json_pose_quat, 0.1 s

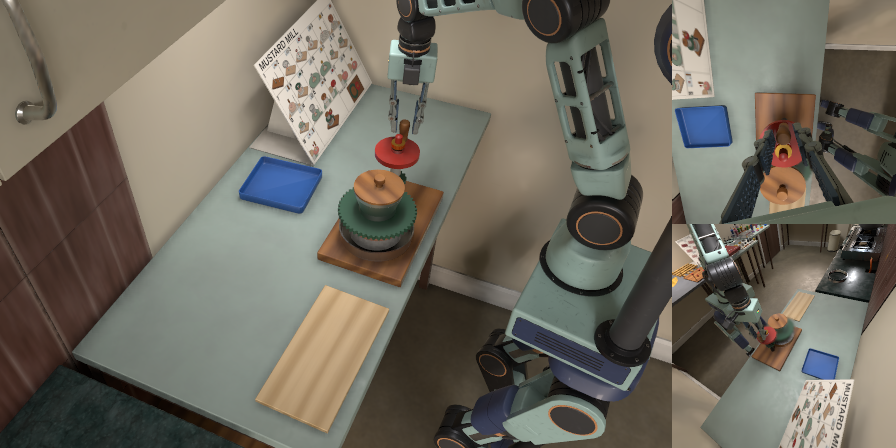R 479 -146 238, 1 1 -100, -91 -43 -1, 34. Base. Camera 12 888 1070, 37 -59 -72, -85 -53 0
{"arm": {"position": [0.479, -0.146, 0.238], "rotation": [0.007, -0.844, 0.536, -0.002], "gripper": 0.034}, "base": [0.000, 0.000, 0.000]}

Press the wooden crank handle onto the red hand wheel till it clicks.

{"arm": {"position": [0.479, -0.146, 0.245]}}
